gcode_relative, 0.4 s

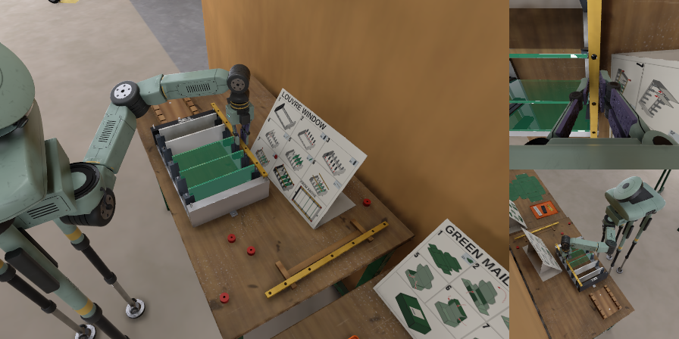R 751 114 132, -1 1 -100, 100 0 -1, 15. Base. Camera 392 -670 871, 32 61 -72, 88 -47 0

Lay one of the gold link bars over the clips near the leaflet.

G91 G1 X0.2 Y-0.1 Z-7.6 A0.0 B0.0 C0.0 S0.0
